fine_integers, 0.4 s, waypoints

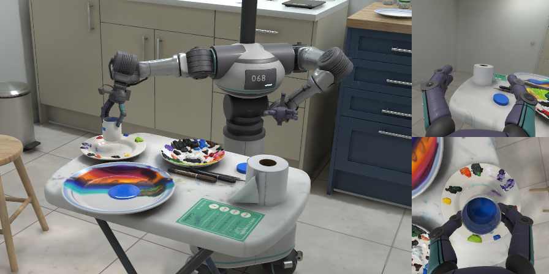R 220 -504 97, 20 -28 -94, -84 -54 -1, 41, tips 0 -26 96, 8 26 97, -8 27 97. L 351 -35 126, 87 -41 26, -43 -90 0, 74, tips 0 43 96, 8 -42 97, -8 -42 96. Camera 1706 -710 656, -88 29 -38, 30 95 3
22024,-50445,9745,25875,-14172,4664,4085,0,-2563,9584,760,2617,9672,-760,2687,9667,35135,-3514,12602,16845,-3794,21932,7396,0,4316,9568,760,-4183,9657,-760,-4237,9619

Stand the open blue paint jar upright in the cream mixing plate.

22086,-50474,9359,25875,-14172,4666,2612,0,198,8566,760,428,9127,-760,309,9026,35142,-3508,12600,16846,-3792,21931,7400,0,4308,9573,760,-4167,9674,-760,-4230,9626
